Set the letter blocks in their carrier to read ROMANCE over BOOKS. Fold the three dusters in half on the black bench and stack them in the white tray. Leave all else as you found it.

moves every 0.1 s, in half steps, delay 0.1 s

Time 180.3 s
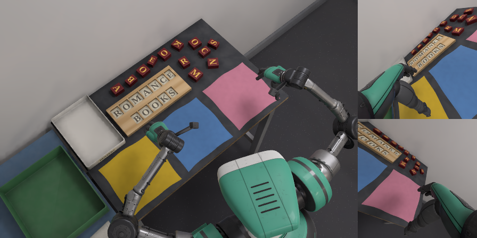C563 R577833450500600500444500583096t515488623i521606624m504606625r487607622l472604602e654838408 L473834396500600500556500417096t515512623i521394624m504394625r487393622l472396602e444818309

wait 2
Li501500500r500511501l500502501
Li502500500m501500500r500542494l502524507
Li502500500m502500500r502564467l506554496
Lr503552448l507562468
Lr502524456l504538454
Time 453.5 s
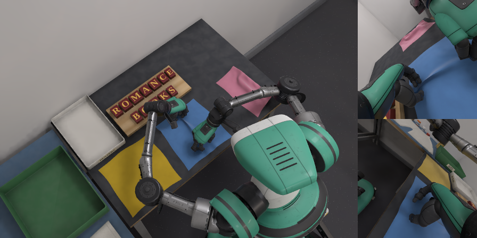C563 R515874404501600501424502435037t514517625i523560625m506579625r490541566l479539560e602852458 L487875439500600499423500437014t516470622i523440623m506443622r490460561l479461555e462834344

Rt502523495i499492498m500491498l501500497 L502506500t501491498i499507499m500506499r500499497l500500498
Rt502517496i499493498m500493499r500500497 Lt500493499i499507500m500505500
R500502498t501509498i500494499m500495500r500500497l501500498 Lm500505500r500499498l500499498
R500504500i499494499m500495500l500500498 L498508500500500500500t500493498i500507499m500507499r500499498
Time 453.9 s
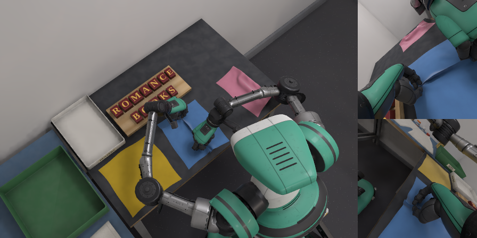C563 R515875404501600501424501435006t516538621i522552623m506567623r490541562l479539557e603852458 L487875439501600500423500437001t516462621i522445624m506448622r490459558l479461553e462834344

R500506500t500508497i499493498m500496499r500500497l500500498 Lt500492498i499508498m500508498
R498508500t500510497i498492498m500496499l500500498 L496510498t500490497i499508498m499508498r499499499l500499499
Ri499491498m500496500r500501497l500501498 Lt500489497i499508498m499508498r499499499
Rt500511497m500497500l500501498 Lt500488496i499509497m499508497
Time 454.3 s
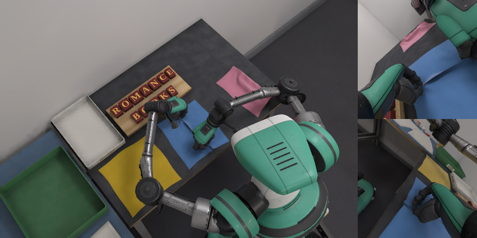C563 R515875404500600500424501435003t517538622i522550624m506562622r490540559l479540554e603853458 L488875440501600500423501437000t517463622i523448624m506451623r490458557l478459551e462834344

R500508502t500512496i498491497m500497500r500501498l500501498 Lt500487496m500508497r500498499l500499500
R500508500t500514496i497490497m500497500 Li498509497m499509497
Rr499501499l500501499 Lt500486495m499509496
R500506500i498490496m500497499l500501499 L496510496t500485495i498510497m499509496
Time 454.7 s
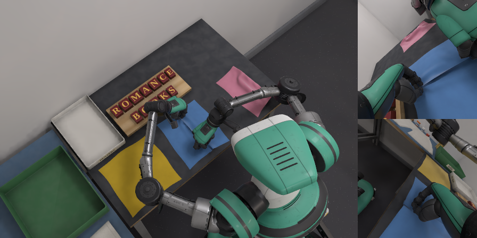C563 R515875404500600500424501435000t515542621i523547625m506558622r490541557l478541552e603853458 L488874440501600500423501437000t517464623i523449625m505453624r490457556l478458551e462834344

Rt502511496m500497499r500501499 L496510496m500509496
Rt503511496r500501499 Lt500484494i497510496
R500506500t503511496m500497500 Lt500483494i497510496
Rt503511496
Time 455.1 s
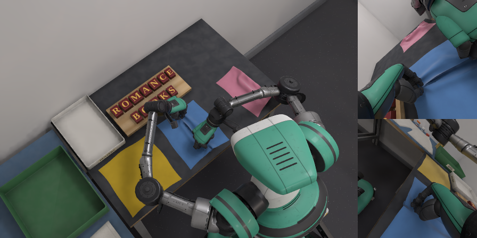C563 R515875404500600500424501435000t514544621i525546624m506556622r490543556l478542551e603852458 L488874440501600500423501437000t517464623i524450625m505456624r490457556l478458551e462834344

R500506500500500500500 L496508496m500507496
Rt503512495m500497499
R500508498 L496510496500500500500
Li496511496
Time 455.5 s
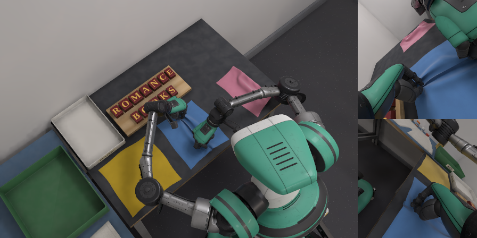C563 R514875404500600500423500436000t514544621i525546624m506555622r490543556l478542551e603853458 L487874439501600500423501437000t517460622i525449626m505461621r490457556l478458551e462834344

R502506500 Lt500487495
hold
Lt500486495
R500508498 L496508500
Li496511495
R500506500
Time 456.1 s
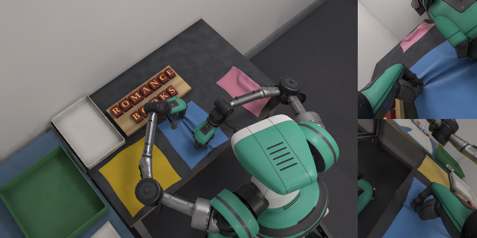C563 R515875404500600500423500436000t513544621i524545624m506555622r490543556l478542551e603853458 L487874439501600501423501437000t517460623i524450626m505461621r490457556l478458551e462834344

hold
L496510500m500502499
Li497513495
R500508500 L496508502500500500500
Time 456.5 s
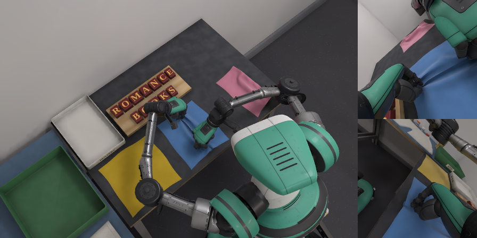C563 R515875404500600501423500436000t513544621i524545624m506555622r490543556l478542551e603853458 L488874439501600500423501437000t516459622i523448626m505460621r490457556l478458551e462834344

hold
hold
R500506500
L496510500
hold
hold
L498508500
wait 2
R500500500 L496502498
R500492500 L496494498
